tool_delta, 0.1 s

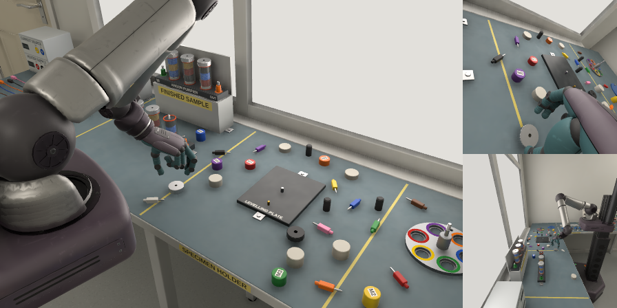R -170 606 861, 0 100 1, 100 0 7, 51, tips 14 13 125, 24 80 125, 6 80 125, -10 40 66, -21 39 59. Base. Camera 665, -2 55 84, 100 4 0

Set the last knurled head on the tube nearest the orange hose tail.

R499500508500500500501t500499500i500501500m500500500r500500499l500500499 B500500500
